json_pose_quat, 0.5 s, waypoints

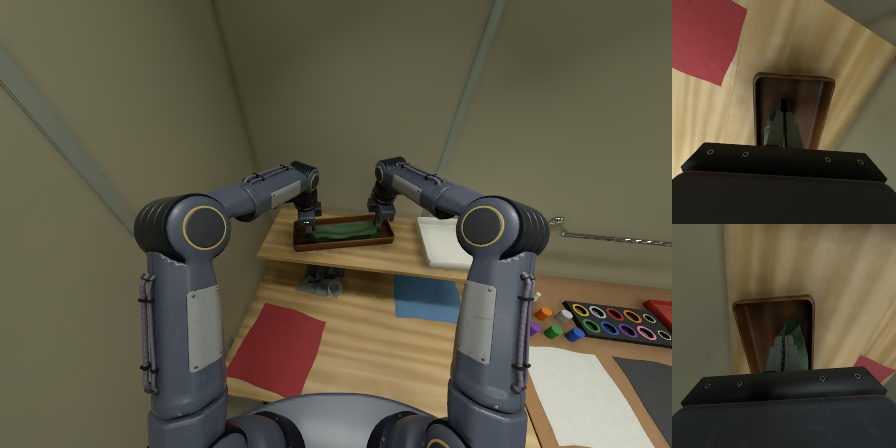R 631 -143 319, 17 2 -98, -98 -11 -18, 2. L 603 90 318, 18 2 -98, 98 11 18, 3. Base. Head 0 42. Camera 58 0 835, 74 0 -67, 0 -100 0
{"right": {"position": [0.631, -0.143, 0.319], "rotation": [0.067, -0.744, 0.662, -0.058], "gripper": 0.002}, "left": {"position": [0.603, 0.090, 0.318], "rotation": [0.058, 0.664, 0.743, 0.067], "gripper": 0.003}, "base": [0.000, 0.000, 0.000], "head": [-0.001, 0.735]}

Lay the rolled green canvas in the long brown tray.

{"right": {"position": [0.646, -0.142, 0.315], "rotation": [0.069, -0.744, 0.661, -0.060], "gripper": 0.000}, "left": {"position": [0.619, 0.092, 0.315], "rotation": [0.060, 0.663, 0.743, 0.068], "gripper": 0.000}, "head": [-0.001, 0.736]}
